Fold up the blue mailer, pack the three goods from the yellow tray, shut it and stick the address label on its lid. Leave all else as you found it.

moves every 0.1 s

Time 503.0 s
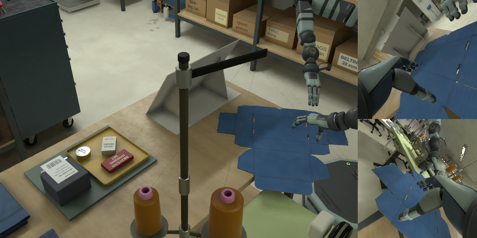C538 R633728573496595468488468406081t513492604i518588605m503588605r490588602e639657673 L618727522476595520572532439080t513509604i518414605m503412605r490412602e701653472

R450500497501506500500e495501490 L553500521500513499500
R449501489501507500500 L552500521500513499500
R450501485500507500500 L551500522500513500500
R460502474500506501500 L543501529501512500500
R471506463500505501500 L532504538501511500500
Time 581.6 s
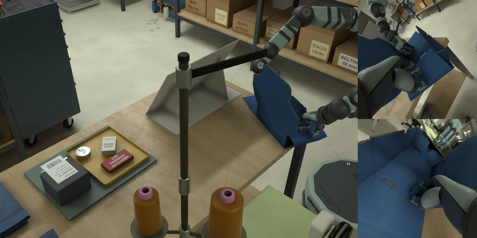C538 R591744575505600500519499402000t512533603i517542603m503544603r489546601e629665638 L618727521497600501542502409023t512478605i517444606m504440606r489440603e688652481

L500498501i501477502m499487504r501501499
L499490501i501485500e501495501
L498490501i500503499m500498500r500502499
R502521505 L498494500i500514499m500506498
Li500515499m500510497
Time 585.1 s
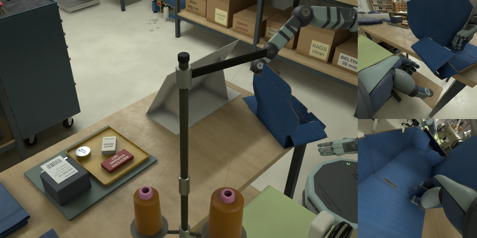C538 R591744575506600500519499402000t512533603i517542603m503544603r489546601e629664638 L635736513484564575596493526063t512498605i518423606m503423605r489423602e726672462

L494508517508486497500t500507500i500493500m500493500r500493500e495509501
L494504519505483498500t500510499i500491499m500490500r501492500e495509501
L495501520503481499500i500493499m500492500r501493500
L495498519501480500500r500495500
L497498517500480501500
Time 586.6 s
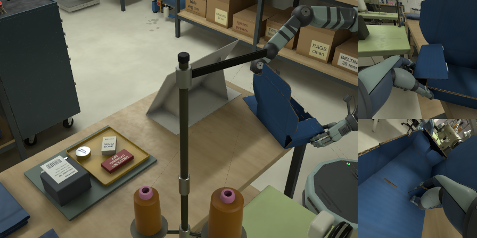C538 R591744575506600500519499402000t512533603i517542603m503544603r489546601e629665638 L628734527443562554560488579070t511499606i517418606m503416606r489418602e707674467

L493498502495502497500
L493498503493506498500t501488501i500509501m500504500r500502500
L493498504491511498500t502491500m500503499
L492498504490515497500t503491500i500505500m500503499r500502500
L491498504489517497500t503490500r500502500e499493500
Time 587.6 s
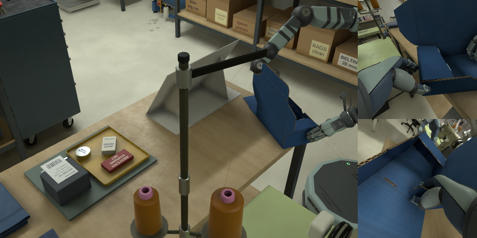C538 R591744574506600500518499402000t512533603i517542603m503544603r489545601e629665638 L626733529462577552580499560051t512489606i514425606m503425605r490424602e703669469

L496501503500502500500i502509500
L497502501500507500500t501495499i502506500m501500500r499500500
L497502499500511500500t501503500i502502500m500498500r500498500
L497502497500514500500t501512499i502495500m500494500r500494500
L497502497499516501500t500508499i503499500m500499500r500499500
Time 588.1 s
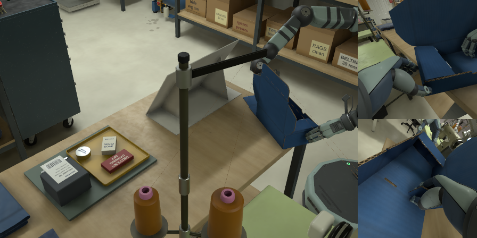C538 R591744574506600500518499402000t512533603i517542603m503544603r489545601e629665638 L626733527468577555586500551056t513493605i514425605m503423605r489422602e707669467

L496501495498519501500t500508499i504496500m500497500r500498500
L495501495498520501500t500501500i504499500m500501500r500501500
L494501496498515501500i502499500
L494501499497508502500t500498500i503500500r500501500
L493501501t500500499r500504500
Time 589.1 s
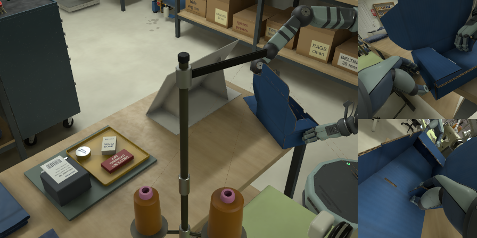C538 R591744574506600500518499402000t512533603i517542603m503544603r489545601e629665638 L622734524475580554595509531042t513486605i516434605m503428605r489430602e709670466

L495502503497495504500t500492499i502505500m500507500r500504500
L495501504496493506500t500495499m500506500r500504500
L496501504494492507500t500492499i501505500m500506500r500502500
L496500504493492508500t500507501i501495501m500500501r500499500
L497499504490492510500t501509501i502493501
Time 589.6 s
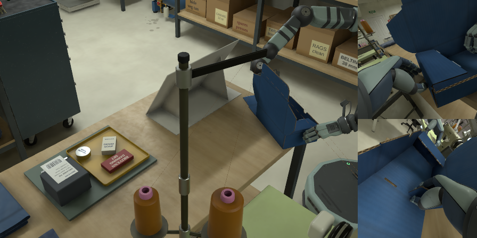C538 R591744574506600500518499402000t512533603i517542603m503544603r489545601e629665638 L620733524458581542588523542033t510482604i517437606m503435605r489434602e707672467

L499497505488493512500t502508501i502494500m500501500r500501500
L500497505486495511500t504509500i501494499m500498499r500499500
L500497506485498511500t505507501i501497500m500499500r501500500e492518506
L499497506484501510500t506510500i500496500m500495500r500496500
L499498506484504509500i499500500m500498500r500498500
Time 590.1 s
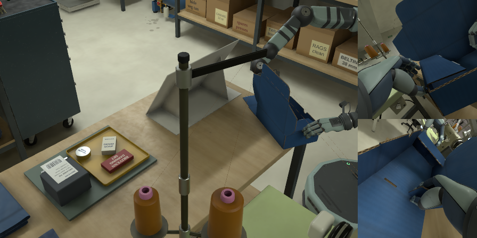C538 R591744574506600501518499402000t512533603i517542603m503544603r489545601e629664638 L620731524441579519578550537046t509490604i518430605m503432605r490432602e703679469

L497498506485509507500t507511500i499498500m500495500r500495500
L497499506487513504500t508508500i499500500m500498500r500498500
L497500506488516501500t508508500i500498500m500497500r500496500
L497501506489517500500t508507499i500498500m500498500
L497501506490518498500m500498500
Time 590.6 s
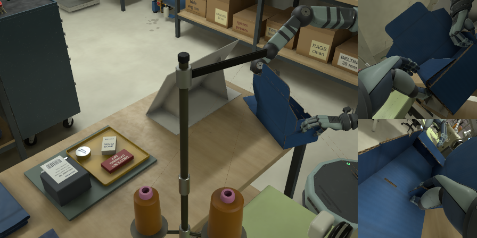C538 R591744575506600501519499402000t512533603i517542603m503544603r489545601e629664638 L619730526441579516580559505058t512498604i518428605m503428605r490427602e702676469

L497502507492518496500t507504500i500498500m500498500r500498500
L497503507493518493500t506502500r500499500
L496503506493517492500t506500500r500499500
L496503505493517491500t505499500m500499500e498484502
L496503505493517491500t500495501i500502500m500501500r500502500e496485503
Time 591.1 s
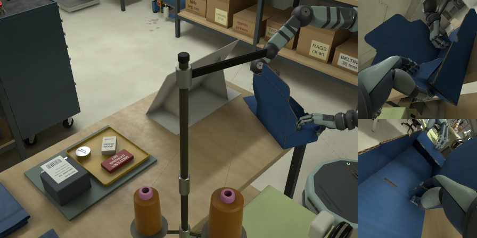C538 R591744575506600500519499402000t512533603i517542603m503544603r489545601e629664638 L618731529457588521583548471062t515500604i518426605m503426605r490425602e703667469

L496503504494517491500t499490501i500505500m500503500r500503500e491485506
L494504504494517491500t498490501r500501500
L493505503494517491500t499491500m500503500r500501500
L492506501493516491500t500492500i500503500m500503500
L492507500492516491500i500503500m500503500r500501500
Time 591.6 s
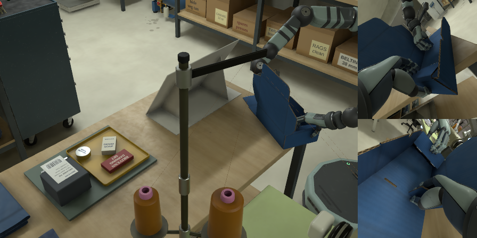C538 R591744575506600500519499402000t512533603i517542603m503544603r489545601e629664638 L617733531475595520577532445050t512493605i518432605m503429605r490427602e697659473

L491507500492516491500t501493500i500504500m500504500r500502500
L490508499493517493500t501493500i500504500m500504500r500501500
L490508497495516495500t500493500i500504500m500505500r500501500
L494506498497511497500t500491499i500504499m500505499r500501500
L497503499t500493499
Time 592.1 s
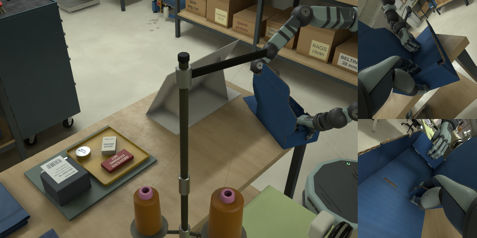C538 R591744575506600500519499402000t512533603i517542603m503544603r489545601e629664638 L614736530490599514561517423037t513487604i517439605m503435605r490429602e687656481

Lt500497500m500503500
hold
Lt500499500i500499501m500502500
L498501501500501500500t500499500m500501500
L497504500498507499500t500499500i500501500
L496507499496514498500t500499500i500501499m500499500
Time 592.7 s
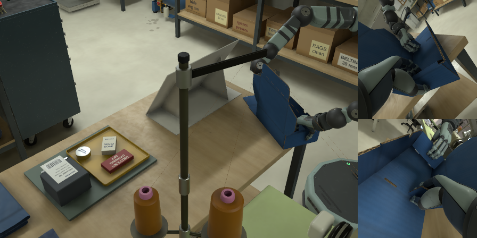C538 R591744575506600500519499402000t512533603i517542603m503544603r489545601e629664638 L614737530491599514558516420037t513487605i517439605m503436605r490429602e686656482

L496509499495517497500t500500499i500500499r500499500
L496510499494515497500t500498500i500498501r500501500
L496511499493510497500t500496500i500500501m500501500r500505500
L497511500492505496500t500492499i500503500m500503499r500509500
L498508500494502497500i500504499r500510500
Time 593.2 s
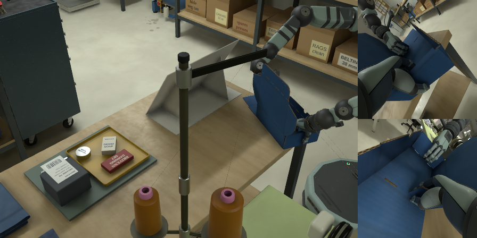C538 R591744575506600500519499402000t512533603i517542603m503544603r489545601e629664638 L613742529498600504540504408033t513483604i517438605m503436605r490434602e678656490

L499503499t500493499i500505499m500503500r500510500
Lt500493499i500504499
L499501499t500491499i500505500m500503500r500502499
L499501499t501490498i500505499m500503499r500503499
L499501499t501489498i500505500m500504500
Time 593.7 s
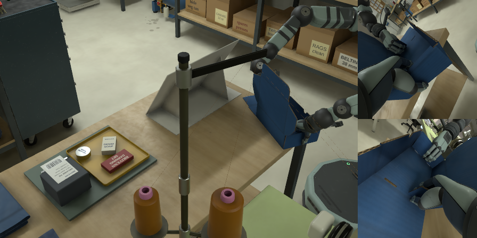C538 R591744575506600500519499402000t512533603i517542603m503544603r489545601e629664638 L613742528499600502539502408024t513479604i518444605m503441604r490442602e678656491

L499501499501500501500t501489498i500506499m500504500r500502500
L499501499504500501500t500488497i500506499r500502500
L500501498507500503500t500487496i500508498m500504499
L500500498509500504500t501486496i500508498m500504499r500502500
L500500498511500505500t501486496i499508498m500504499
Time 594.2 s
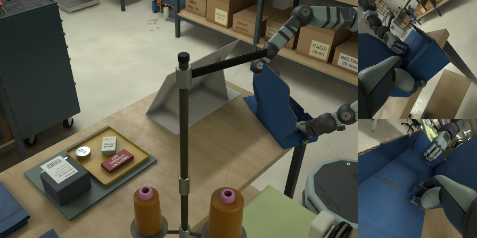C538 R591744575506600500519499402000t512533603i517542603m503544603r489545601e629664638 L614742527496599510539511409014t513473603i518448604m503446604r489444602e680658487

L500500498512500505500t501486496i499509497m500504499r500502499
L500500498514500506500t501484495i499511497m500505499r500503499
L499501499516500506500t502484494i500512496
L499501500512500505500t502482494i500512496m500506498
Lt502481493i500512495
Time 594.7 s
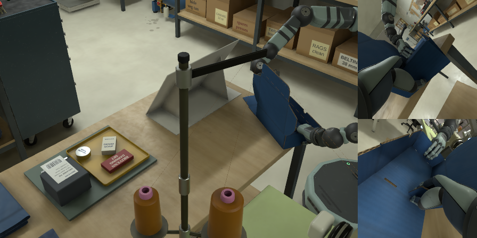C538 R591744574506600500519499402000t512533603i517542603m503544603r489545601e629664638 L614742526487594531537534413010t513471603i518450605m503448605r489446602e686668480

Li499512495r500503499
L498501502t502480492i499512495m501505498
Lt503479491i499512495
Lt503478491i500513495
Lt503477490m500505498
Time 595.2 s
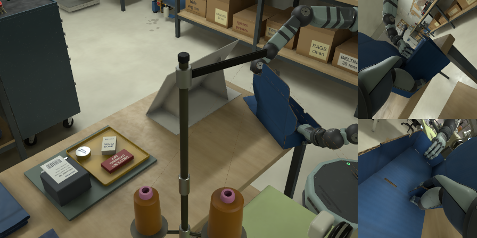C538 R591744575506600500519499402000t512533603i517542603m503544603r489545601e629664638 L614742526486594532537535414007t513471603i517452604m504449604r489447601e686668480

L498503502
L498506502t503475489i498513494m500505498r501502500
L499509502t503474488i498514494
L499512502
L498514502t504473486i500515493m500505497r500503499
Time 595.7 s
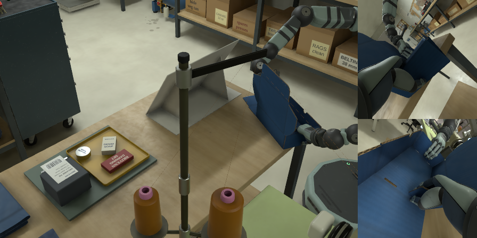C538 R591744575505600500518499402000t512533603i517542603m503544603r489545601e629665638 L614742526485594532537535414006t513470603i516452604m504450604r490448601e686669480

L499517502t504471485m500506497
L499519502
R503522504 L498520501t505470484i502516493m500506497
L498521501
L499522501
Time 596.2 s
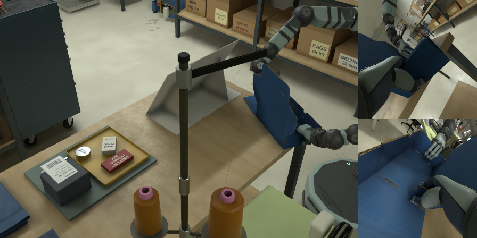C538 R591744575505600500518499402000t512533603i517542603m503544603r489546601e629665638 L614743526484594532536535414006t513470602i517452604m503450603r490448601e685669480

R503523504 L499522502
L499523502
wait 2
L500522501t503475488i500513494m501505498
L501523500t502480492i500510496m500503499r500501500
L502523500t502483494i500508497m500502500
Lt501485495i500507498
Lt501487496i500506498m500501499r500501500
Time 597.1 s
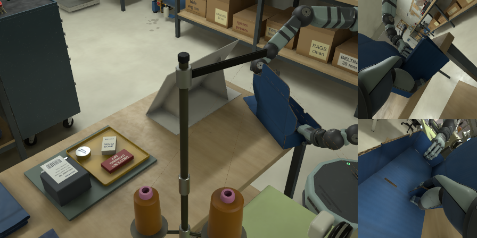C538 R591744575505600500518499402000t512534603i517542603m503544603r489546601e629665638 L614743526484594532536535414007t513471602i517451604m503450604r490448601e685669480

L501523500t501488496m500501499
L501523500t501488497i500505499
L502523500t501489497m500501500
hold
L502522499
L502523499t501488497i500504499
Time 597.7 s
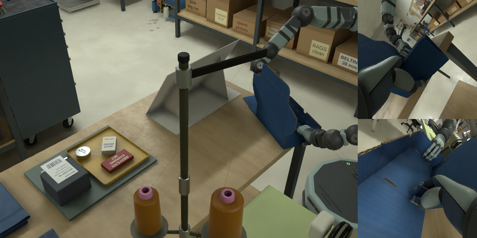C538 R591744575505600500518499402000t512534603i517542603m503544603r489546601e629665638 L613744526484594531536535413009t512473603i517452604m503450604r490447602e685670480

hold
Lt501489497
L502523498i500503499
L503523498
L503523498
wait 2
Lt501493498i500502499r500501500
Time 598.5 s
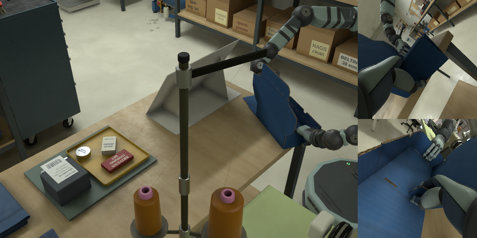C538 R591744575505600500519499402000t512534603i517542603m503544603r489546601e629665638 L613744526484594531536535413009t512474603i517453604m503450604r490447602e685670481

Lt500499500i500501500r500501500
Lt500501500i500499500m500499500r500499500
hold
Li500498500m500498500r500498500
Lt501499499i500497500m500498500
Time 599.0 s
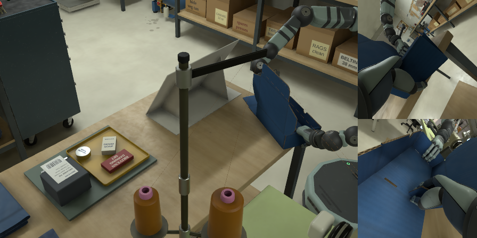C538 R591744575505600500519499402000t512534603i517542603m503544603r489546601e629665638 L613745527484593532535536413015t511477604i517451604m503449604r490445602e685671481

Lr500499500
hold
Lt501498500i500499501
hold
Lt501497500
Li500501500
hold
Lt501497499i500502499r500501499
Lt501496499
hold
Li500501500r500501500
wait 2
Lt502496500r501502500
Lt502495500
hold
Lt501495499r500501501
L498504498500500499500m500499500
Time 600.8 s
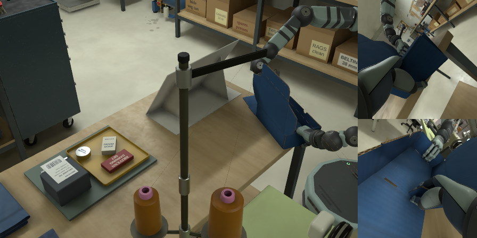C538 R591744575505600500519499402000t512534603i517542603m503544603r489546601e629665638 L613745527484593532535536414015t512477604i517450604m503448604r490445602e685671481

L501507498501499498500r499500500
L502508498502499498500t501496498
L502503498i500499500
L501498498r500499500
R503522505 L500494499
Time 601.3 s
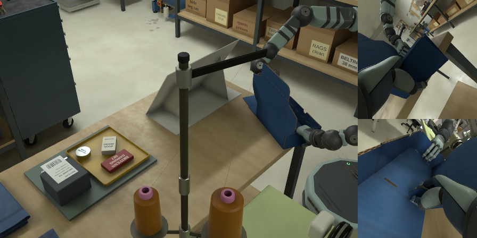C538 R591744575506600500519499402000t512533603i517542603m503544603r489546601e629664638 L614744527485594532536535413016t512477603i517449604m503447604r489444602e685670481

L499492499501499499500
R503521505
Lt501498500
Lt501499500
Lt501500500
hold
Lt500501500
L500501501
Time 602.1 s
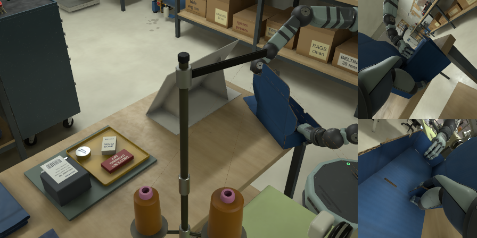C538 R591744575506600500519499402000t512533603i517542603m503544603r489546601e629664638 L614742526486593533537536414015t513475603i517449604m503447604r490444602e686668480

Lt499501501
hold
Lt499501500
Lt500501500i500496500m500497500r500499500
Lt500501501i500496501m500497501
L498492501496500498500i500496501
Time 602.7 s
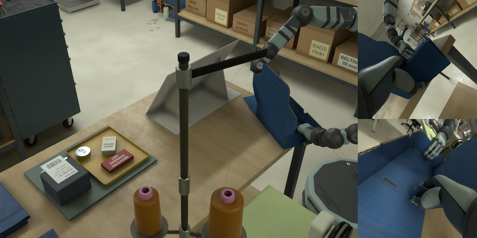C538 R591744575506600500519499402000t512533603i517542603m503544603r489546601e629664638 L614742526486593533537536414019t512478604i517446604m503445604r489443602e686668480

L498482502491500496500m500498501
L497475502487501495500i500498500
L498475502486500494500
L499473500486500494500
L500471497487500494500t501501500
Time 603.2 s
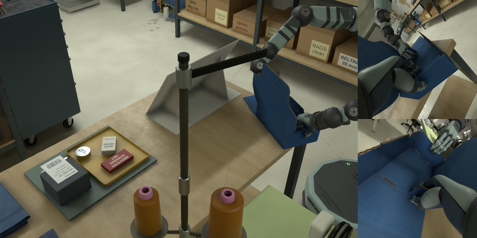C538 R591744575506600500519499402000t512533603i517542603m503544603r489546601e629664638 L614732527493599515539517409022t512478604i517443605m503443605r489443602e684651485

L502482492490500495500
L504497490492500496500
R503521504 L503510492495500497500
L500513497
L499516500
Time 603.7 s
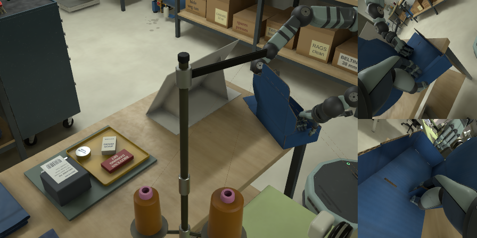C538 R591744575506600500519499402000t512533603i517542603m503544603r489546601e629664638 L616727523499600501539501408022t513479604i518444604m503444604r489443602e684645488

L499520499499500499500i500499501
L500520498m500497502
R503522504 Li500496502m500495503
Li500495503m500493504
R503523504 Li500494503m500492504
Li500493503m500491504
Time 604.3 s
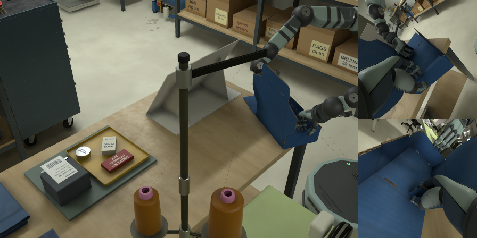C538 R591744575505600500518499402000t512534603i517542603m503544603r489546601e629665638 L615727524498600502538502408019t513479604i518447604m503447603r489443602e684645488

L501520496i500492503m500490504
Li500491503m500490504
Li500491503m500489504
L500521497i500491503m500489504
L500524497i500490503m500488504
L500526498
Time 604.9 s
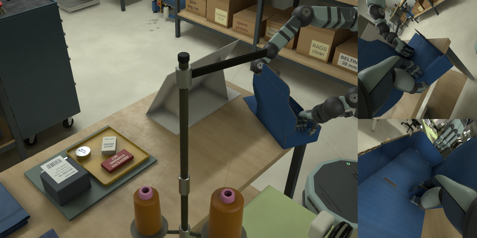C538 R591744575505600500518499402000t512534603i517542603m503544603r489546601e629665638 L616727523497600502538503408020t513479604i518446605m504446605r489443602e684645488

L500527497i500489502m499487504
hold
Li500488502m499486504
R503524504 L500527497i500488502
Li500487502m499485504
hold
Li500487502m499485504
Li500486502m499484504
L500526498m499484505
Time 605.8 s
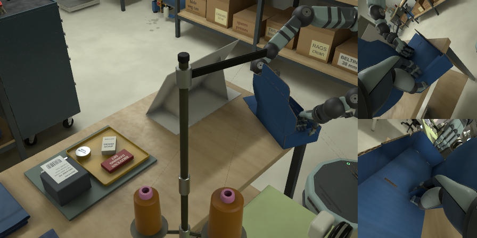C538 R591744575505600500518499402000t512534603i517542603m503544603r489546601e629665638 L616727523497600502538504408021t513479604i518444604m504444604r489443602e684646488

L500520498i500486503m499484505
L500510498i500498501
L500502497i500509499
L499496499t500498500i500496499m499487505r500493500
L496497505498500498500t500501500i500500499m500496502r500499500
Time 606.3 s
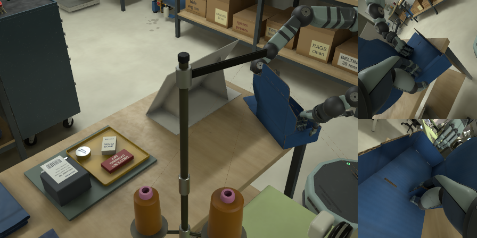C538 R591744575506600500518499402000t512533603i517542603m503544603r489546601e629665638 L616726522499600500539501408028t513478604i518436607m503439607r489441602e684644489

R503523505 L492500511497501498500i500505499m500499500
R503522505 L492507511497501498500i500509499m500506498r500502500e490503509
L494514507498501498500e490509506
L497522503498501499500m500502499e491512503
L499530500498500499500i500501500m500501500r500501500
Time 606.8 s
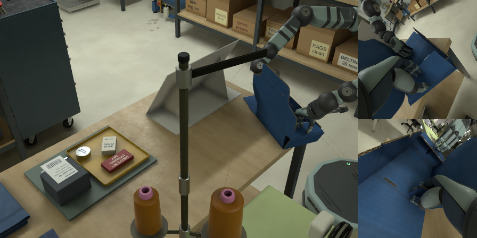C538 R591744575505600500518499402000t512534603i517542603m503544603r489546601e629665638 L614727527500600497537497407027t514482605i518443605m503442605r489441602e681645492

R503521504 L500538498t499494499i500502500m500501500
R503522504 L501545496t500483496i499505499m500503499r500502500
R495503499500500499500 L495503498500500499500t501469492i499509498m500504499
R495503498 Lt503460487i499512497m500505499
R496504498
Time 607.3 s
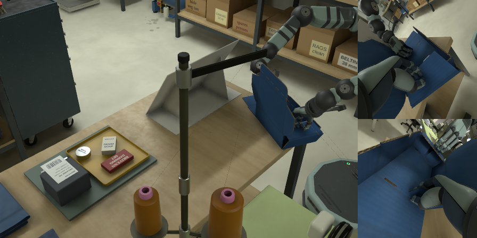C538 R590744574505600499518498402000t512534603i518543604m503545603r489546602e629664638 L611727527501600495537495407000t514462599i517454602m503450602r490444602e680644494

Lt502485493i500507497m500503499
Lt502489495
R503505502 L503502500t499520507i500490503m500492503
R503508502
R503511502 Li500490503
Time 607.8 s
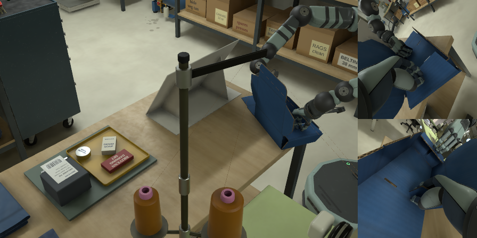C538 R589744574505600499518498402000t512535603i518544604m503545603r489546602e629664639 L612728527500600496537496407007t513469603i518450603m503447604r490443602e680644493

R503514502 Lt500510502i500491503m500495502
R503517502 Lt500507501i500492502
R503519502 Lt500506501i500492502m500497501
R503520502 Li500492502
Li500492502
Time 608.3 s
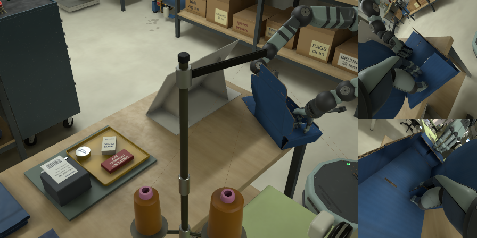C538 R589744574504600499518498402000t512535602i518543604m503545603r489546602e629665638 L612727527500600496537496407022t512479605i517446605m503443605r490443602e680644493

Lt501502500i501492501
Lt501501500
Li501492501
Lt500496500i500501501m500503500r500502500
R503521502 L500503499497499499500t500494500i500504500m500505500r500504500
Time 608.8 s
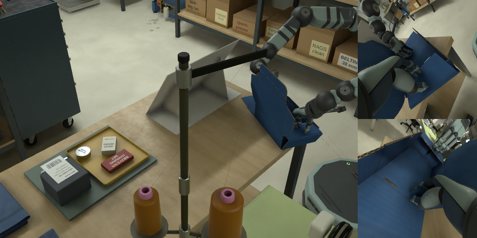C538 R589744574504600499518498402000t512535603i518543604m503545603r489546602e629665638 L612727527500600496537496407024t512480605i518444605m503443605r490444602e680644493

L500502498494499498500i500505500m500505500r500504500
L500502498493499498500t500496499i500503499m500501499r500503500
L500501497493499498500t500499500i500502500m500499500r500499500
L500500497494499498500i500501500m500499500
L500499497495499498500t500504500i500497500m500497500r500496500
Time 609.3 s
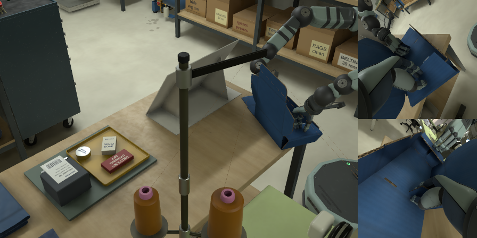C538 R589744574504600499519498402000t512535602i518543604m503545603r489546602e629665638 L613727527502599485538486409015t513474605i518446606m503446605r490446602e678641498

L500500497497499499500
L500500497t500502500m500499500
L500501497502501500500t500504500i500495500m500497500r500496500
L499502496503502500500t500503500r500497500
L499502496504502501500t500505500i500493500m500495500r500495500
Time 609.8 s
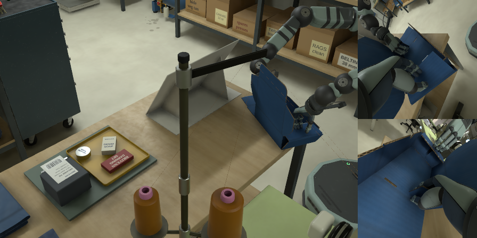C538 R589744574504600499519498402000t512535603i518543604m503545603r489546602e629665638 L613726525503599485538485409025t512479604i518442605m503442605r489441602e679640497

L500502496505502501500t500502500i500496500m500498500r500498500
L500502496505502501500t500504500i500493500m500496500r500496500
L499502496504501501500m500498500r500498500
L499503496504501500500t500505500i500492500m500495500r500495500
L500503497505502500500t500502500i500496500m500498500r500498500
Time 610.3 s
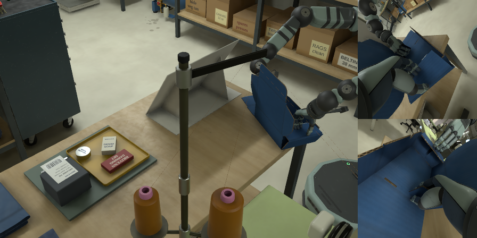C538 R589744574504600499519498402000t512535602i518543604m503545603r489546602e629665638 L613727524501600493536493407036t512485604i518434605m503437605r489436602e680643494

L500504497507502502500t500505500i500493500m500495500r500495500
L500505497510501503500t500503500i500496500m500497500r500498500
L500506498514501503500t500505500i500494500m500495500r500496500
L499508498517501504500t500502500i500500501r500498500
L499509498519500505500t501503500m500495501r500497500
